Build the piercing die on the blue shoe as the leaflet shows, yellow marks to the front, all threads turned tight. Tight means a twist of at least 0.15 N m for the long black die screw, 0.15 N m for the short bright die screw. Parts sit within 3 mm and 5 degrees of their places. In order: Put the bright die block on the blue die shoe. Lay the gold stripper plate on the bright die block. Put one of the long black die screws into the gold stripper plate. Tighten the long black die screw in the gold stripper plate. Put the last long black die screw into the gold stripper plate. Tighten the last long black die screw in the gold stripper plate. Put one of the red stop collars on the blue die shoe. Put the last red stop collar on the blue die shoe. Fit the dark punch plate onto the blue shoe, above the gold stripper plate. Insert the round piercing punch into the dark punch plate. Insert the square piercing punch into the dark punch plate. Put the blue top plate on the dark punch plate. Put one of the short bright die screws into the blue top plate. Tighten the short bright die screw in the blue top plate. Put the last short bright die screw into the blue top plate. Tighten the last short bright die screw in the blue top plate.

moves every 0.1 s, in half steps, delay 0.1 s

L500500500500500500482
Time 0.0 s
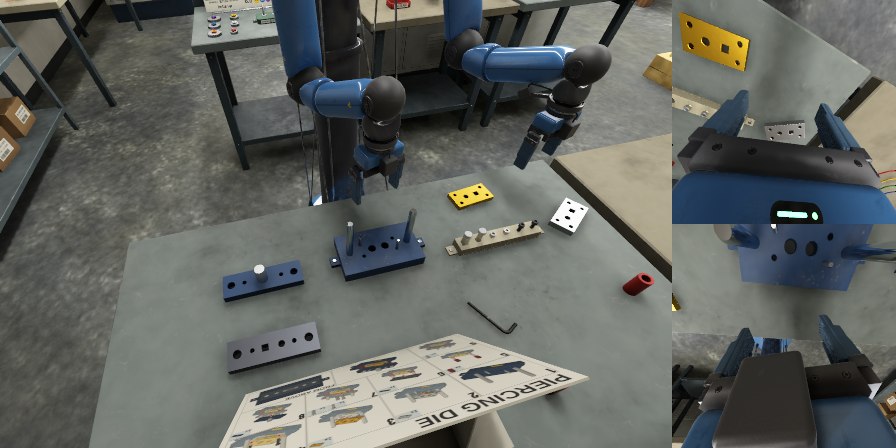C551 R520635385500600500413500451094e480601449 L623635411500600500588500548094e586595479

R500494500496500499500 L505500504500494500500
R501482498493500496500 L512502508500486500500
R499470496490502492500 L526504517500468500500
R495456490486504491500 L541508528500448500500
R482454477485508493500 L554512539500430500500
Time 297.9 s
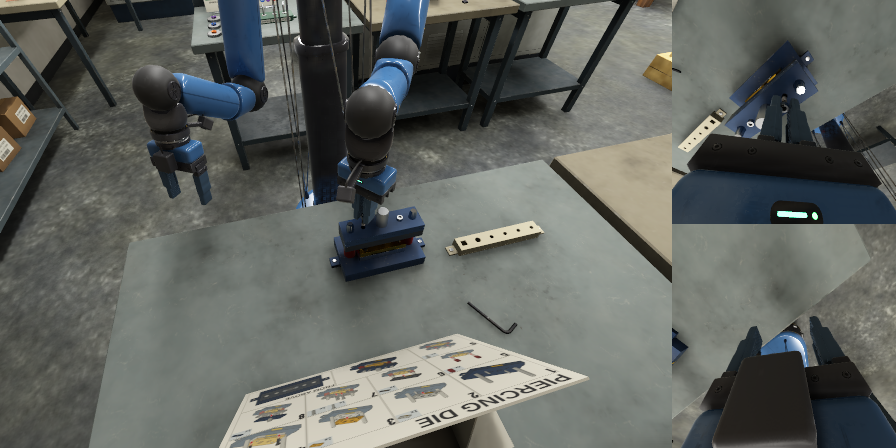C551 R417627377494598480404500529070e440608456 L512625358500600500421500561012e533581434

L500512502
L500514500
L500516502
L500518502
L500518502
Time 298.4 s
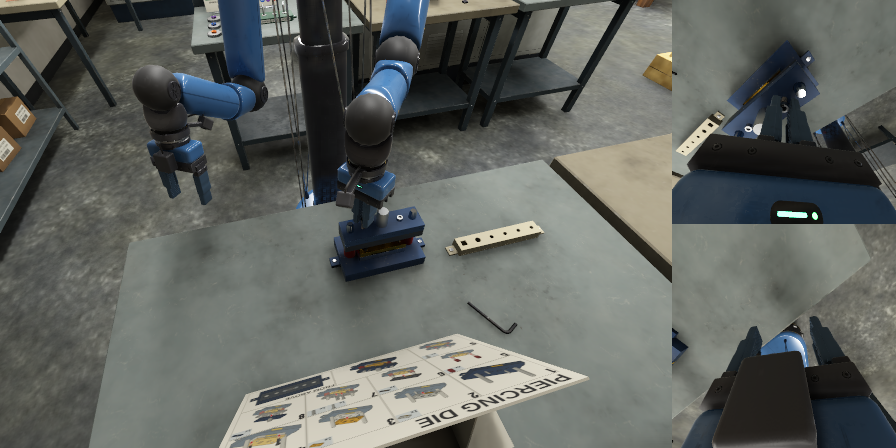C551 R417627377494598480404500529070e440608456 L511629358500600500421500562012e533582435

L500516500
L500512500
L500506500
hold
hold
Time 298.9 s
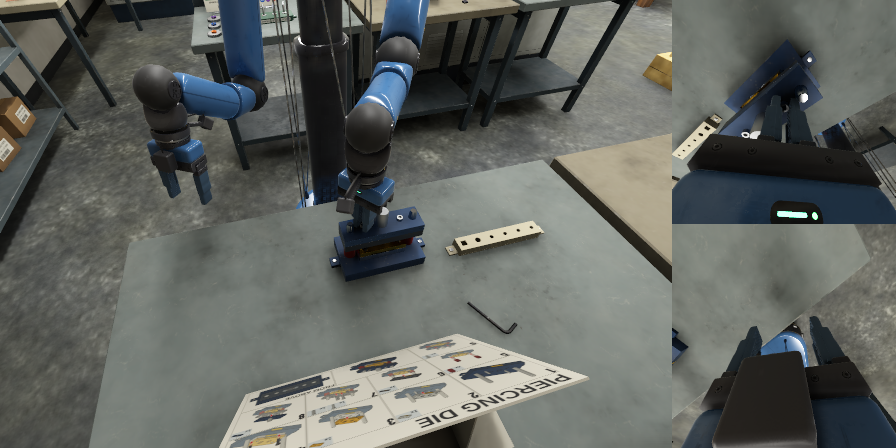C551 R417627377494598480404500529070e441608456 L512632358500600499421500562012e533582435

L498506500500514500500
L498506500500536500500
L498506500500566500500
L500504500500590500500
L500504500500602498500
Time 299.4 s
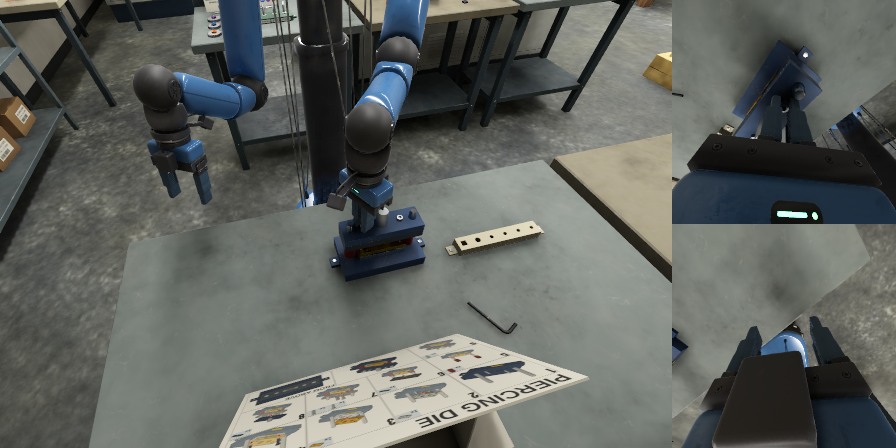C551 R417627377494598480404500529070e441608456 L511632358500600499441501581012e533582435

L500504500500604498500
L498504500500604500500
L498504500500606500500
L500504500500606498500
L500504500500604498500
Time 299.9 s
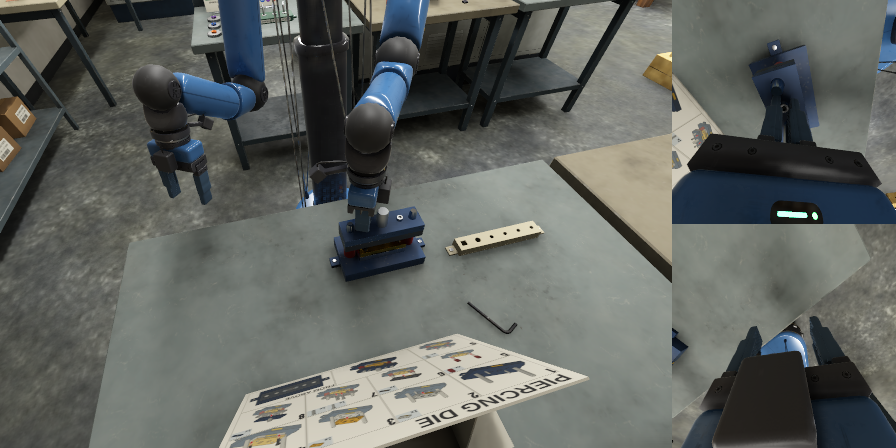C551 R417627377494598480404500529070e440608456 L511632358500600499544501590012e533582435

L498504500500604500500
L498504500500606500500
L498504500500606500500
L498504500500604498500
L498504500500604498500
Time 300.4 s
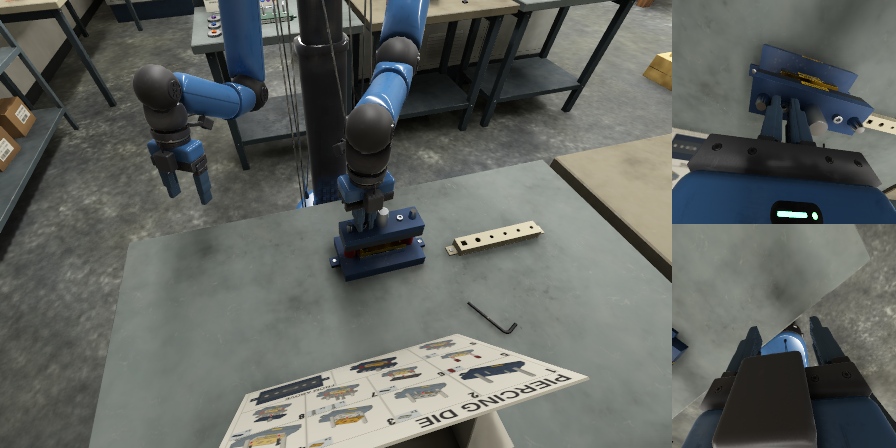C551 R417627377494598480404500529070e440608456 L512632358500600499599500513012e533582435

L498504500500606500500
L498504500500606500500
L498504500500604498500
L498504500500604498500
L498504500500606500500
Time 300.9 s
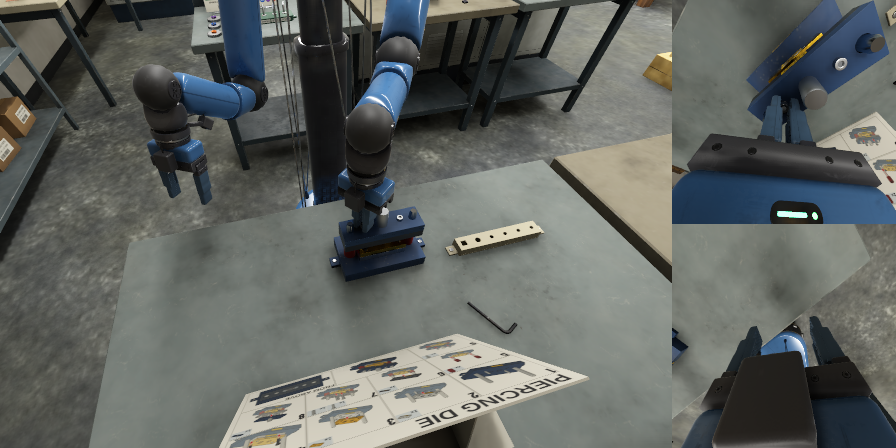C551 R417627377494598480404500529070e440608456 L512632358500600500572500431012e533582435

L498504500500606500500
L498504500500604500500
L498502500500604500500
L498502500500606500500
L498502500500606500500
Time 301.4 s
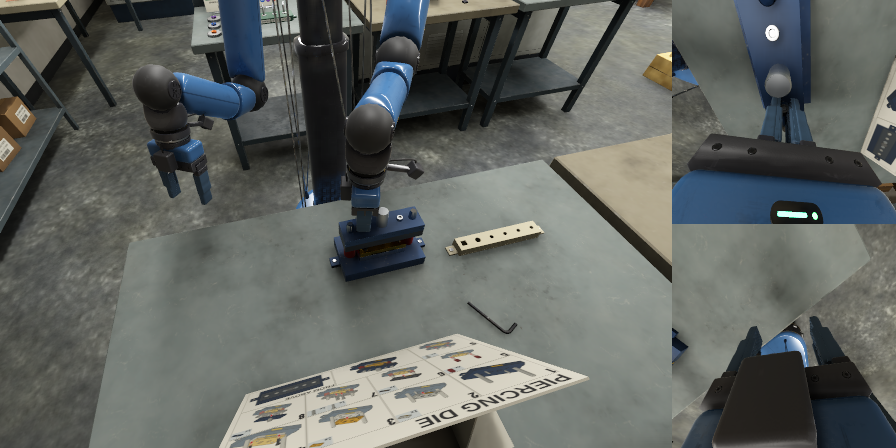C551 R417627377494598480404500529070e440608456 L512632358500600500471500404012e533582435

L498502500498604500500
L498502500498604500500
L498502500500606498500
L498502500500606498500
L498502500500598500500
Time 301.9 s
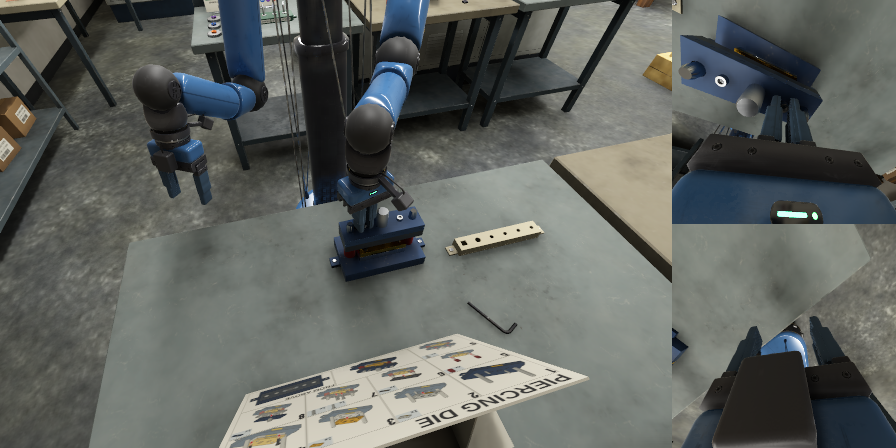C551 R417627377494598480404500529070e440608456 L512632358500600500407500462012e533582435

L498502500500560500500
hold
L498502500500504502500
hold
hold
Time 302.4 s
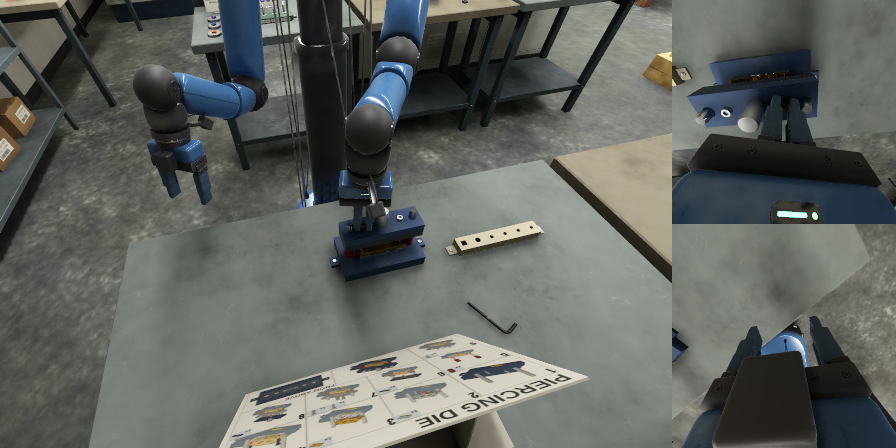C551 R417627377494598480404500529070e440608456 L512632358500600500400500508012e533582435

L498502500500500500510
L498502500500500500506
hold
hold
hold
hold
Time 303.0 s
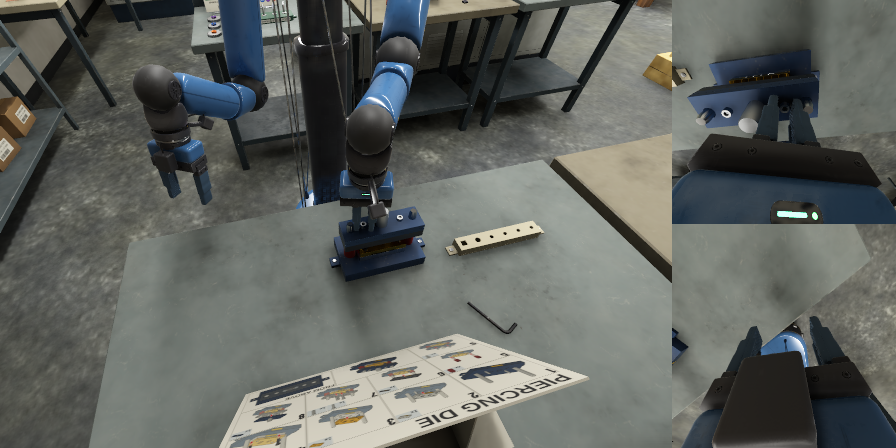C551 R417627377494598480404500529070e440608456 L512632358500600500400500508018e533582435

hold
hold
L500496502500498500500
L501486502500482500500
L502476500500458500500
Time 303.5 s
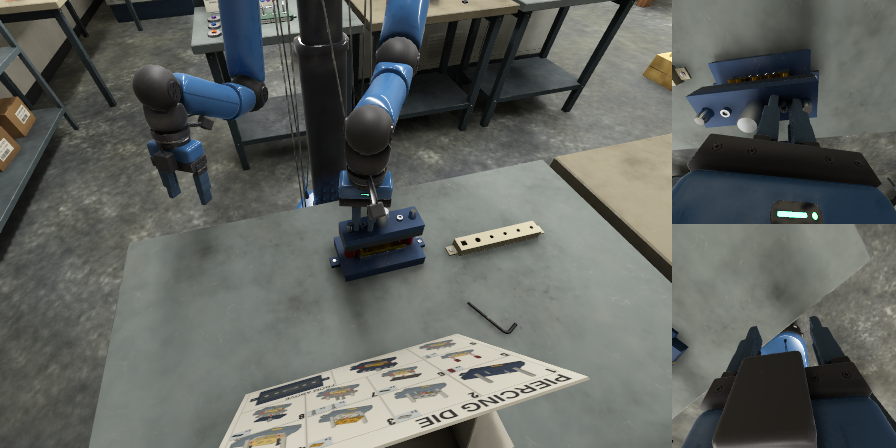C551 R417627377494598480404500529070e440608456 L511631358500600500400500502018e533582435

L504482501500428500500
L506492501500406502500
L504500501500396502500
L502500500500394500500
L500500500500392500500
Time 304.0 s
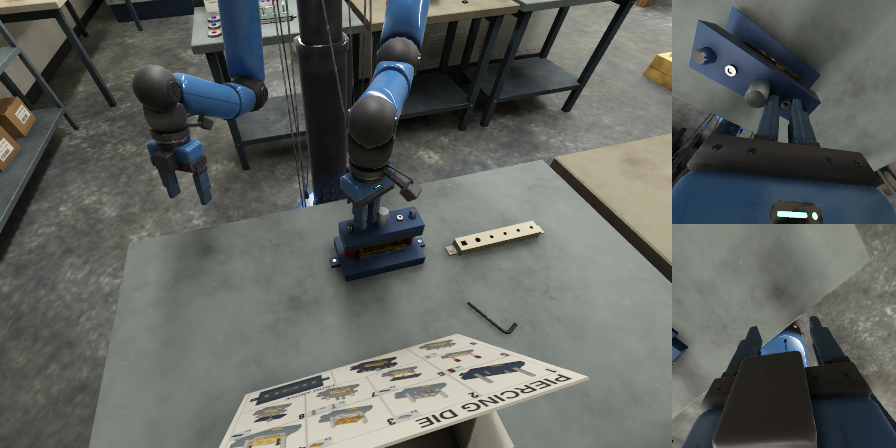C551 R417627377494598480404500529070e440608456 L512629359500600500434500425018e534582435

L498500500500392500500
L498500500500392502500
L500498500500394502500
L501500502502394500500
L502500500502392500500
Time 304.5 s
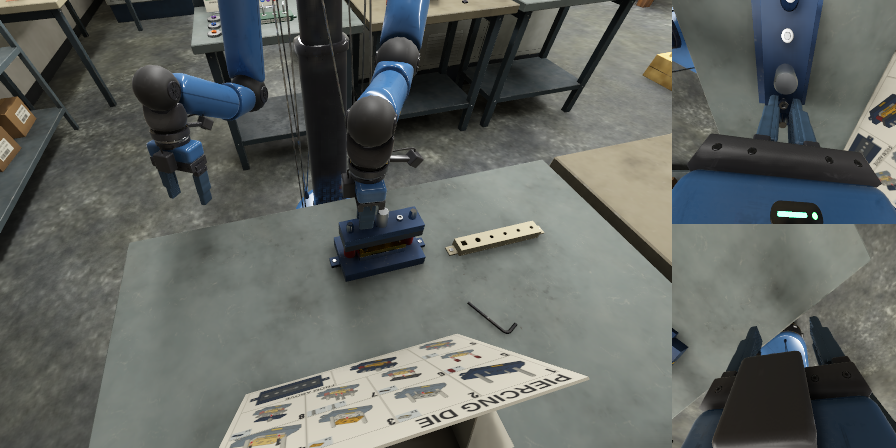C551 R417627377494598480404500529070e440608456 L512629359500600500530500405018e533582435

L500500500500392502500
L500498500500392502500
L500500502500394500500
L500500500500394500500
L500500500500392500500
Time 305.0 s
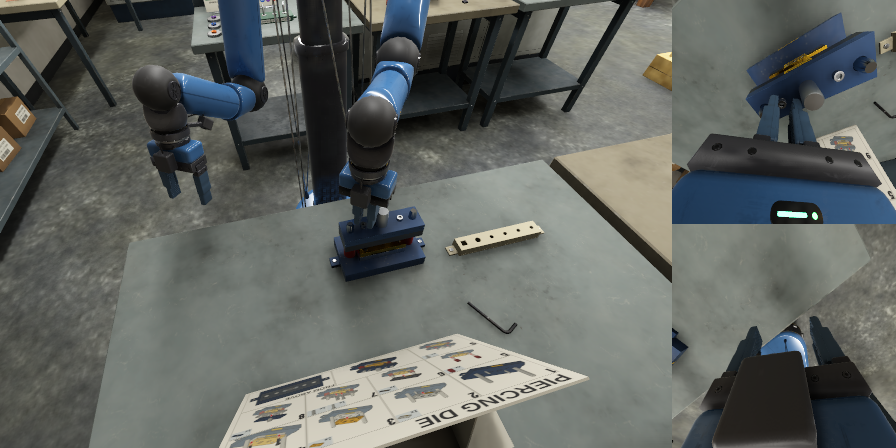C551 R417627377494598480404500529070e440608456 L512629359500600500597500476018e533582435

L500498500500392502500
L500498502500394502500
L500500502500392500500
L500500500500392500500
L500500500500394502500
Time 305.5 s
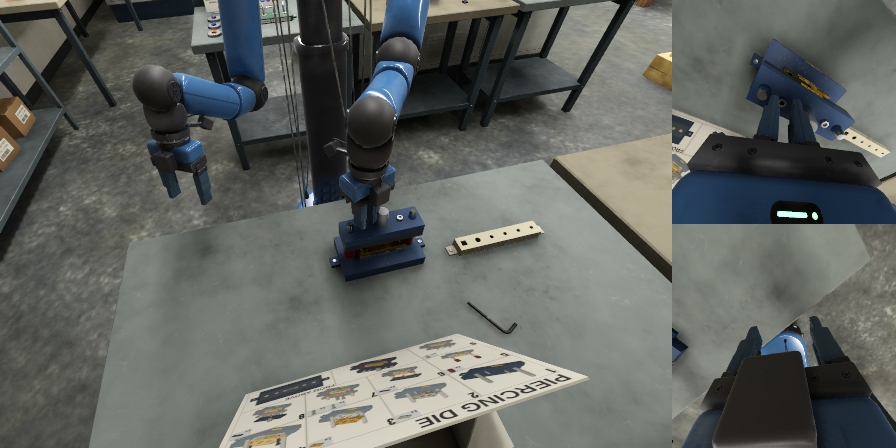C551 R417627377494598480404500529070e440608456 L512629359500600500570500572018e533582435

L500500500500392502500
L500500500500392502500
L500498500500394500500
L500498500500394500500
L498498500500392502500
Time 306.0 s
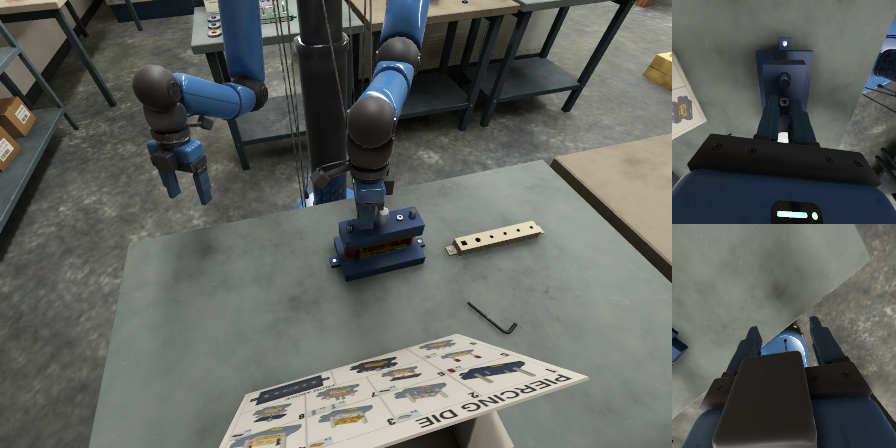C551 R417627377494598480404500529070e440608456 L512629358500600500485500599018e533582435

L496502499500396502500
L496508501500420500500
L496512501500446500500
L500508500500472500500
hold
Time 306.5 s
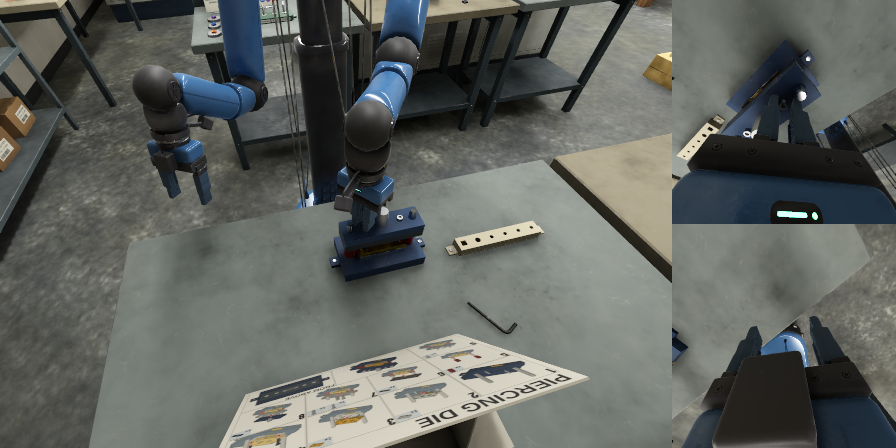C551 R417627377494598480404500529070e440608456 L511631358500600500421500561018e533582435

L500500500
hold
L500500500500500500482
hold
L501500502
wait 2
L500500500
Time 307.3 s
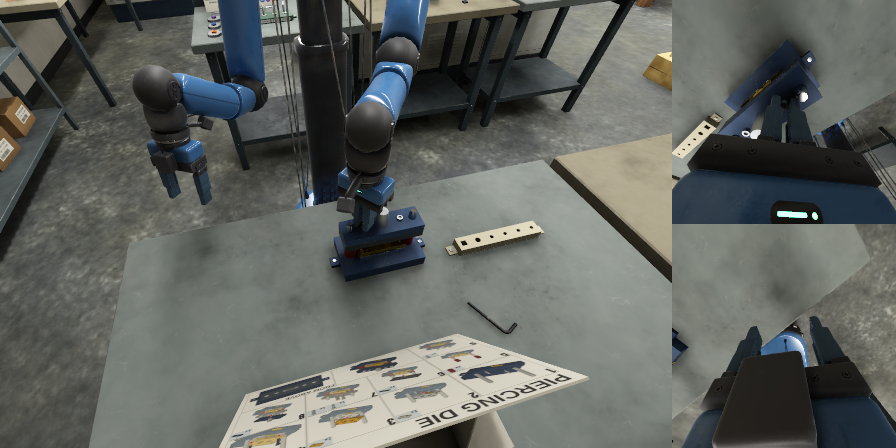C551 R417627377494598480404500529070e440608456 L512631358500600500421500561012e533582435

hold
hold
L500500500500504500500
L500500500500516500500
L500500500500534500500
L500500500500564500500
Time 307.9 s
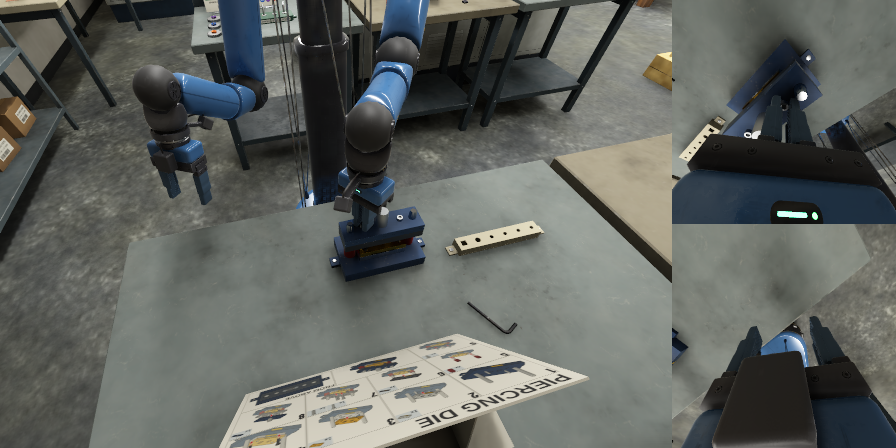C551 R417627377494598480404500529070e440608456 L512631358500600500427500568012e533582435

L500500500500590500500
L500500500500600500500
L500500500500602500500
L500500500500604500500
L500500502500604498500
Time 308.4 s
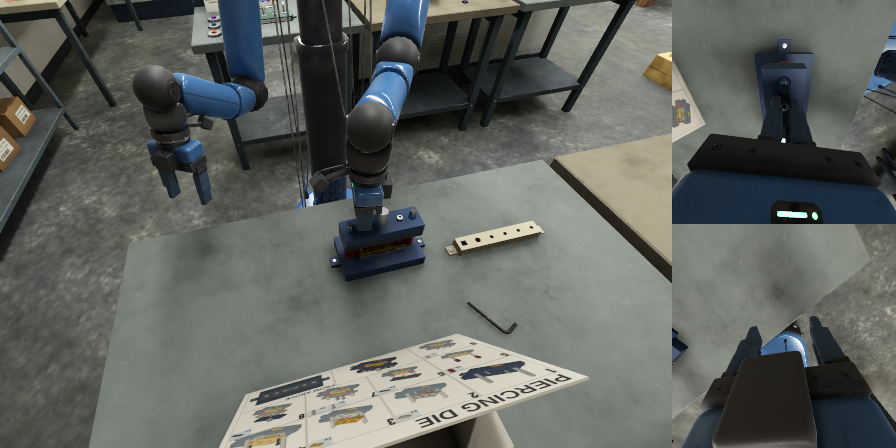C551 R417627377494598480404500529070e440608456 L512631358500600500506500600012e533582435

L500500502499602498500
L500500502500602500500
L500500502500604500500
L500500502500604500500
L500500502500604498500
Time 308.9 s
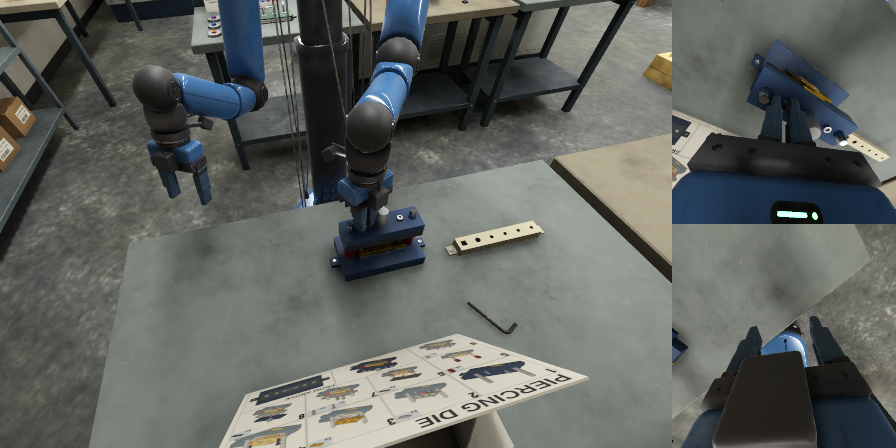C551 R417627377494598480404500529070e440608456 L512631358500600499591500541012e533582435

L500500502500604498500
L500500502500604500500
L500500502500604500500
L500498502500602498500
L500498500500602498500
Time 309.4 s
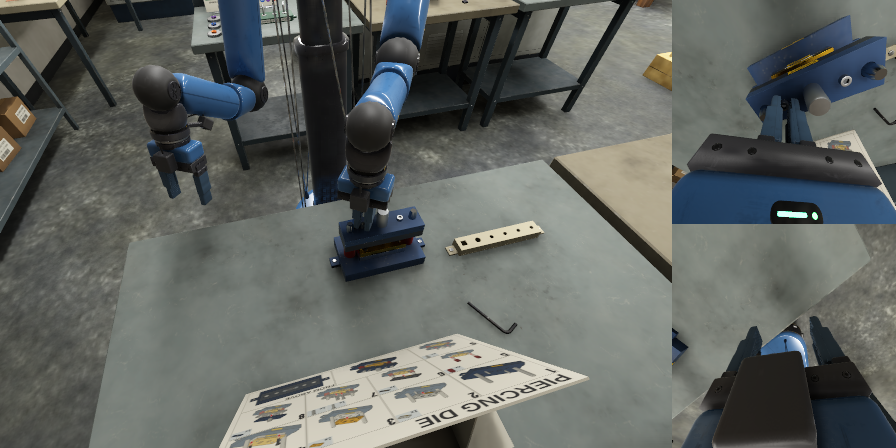C551 R417628377494598480404500529070e440608456 L512631358500600500584500446012e533582435

L500498502500604498500
L500498502500604500500
L500498502500602500500
L500498502500602500500
L500498500500604498500
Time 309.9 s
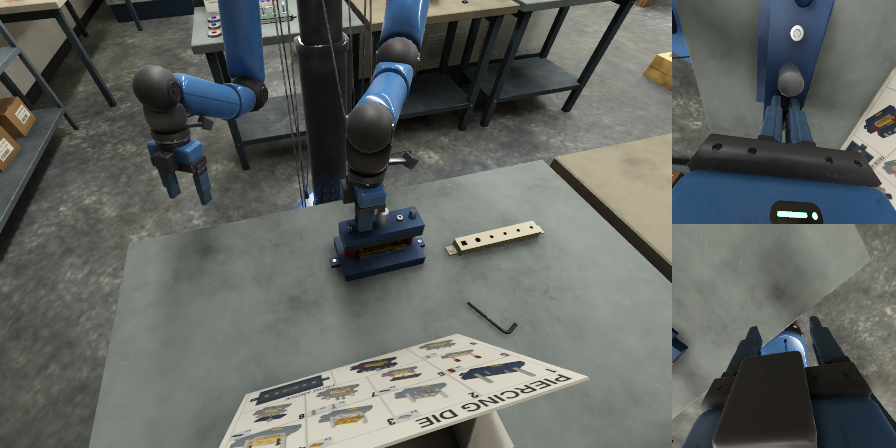C551 R417628377494598480404500529070e440608456 L511631358500600500500500400012e533582435

L500498500499604498500
L500498500498604500500
L500498500500604500500
L500498500500604500500
L500498500500604500500
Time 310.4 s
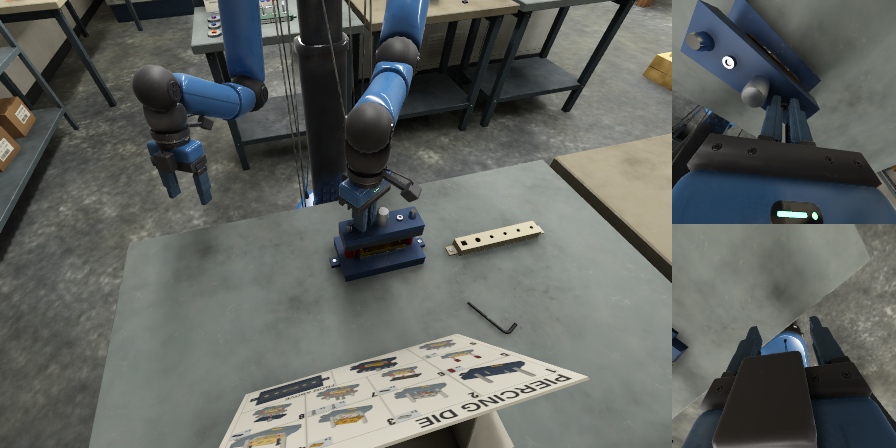C551 R417627377494598480404500529070e440608456 L512631358500600500416500446012e533582435

L500498500500602500500
L500498500500594500500
L500498500498560500500
hold
hold
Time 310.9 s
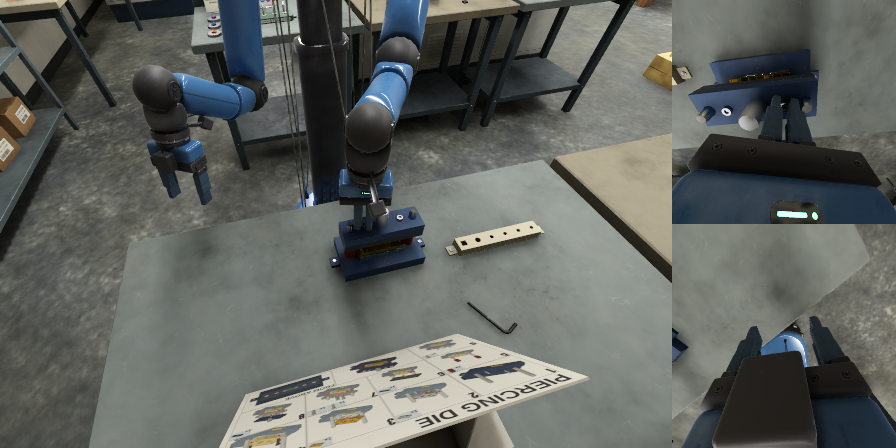C551 R417627377494598480404500529070e440608456 L512631358500600500400500508011e533582435

L500498502500500500500
L500498502500500500510
L500498502500500500507
hold
hold
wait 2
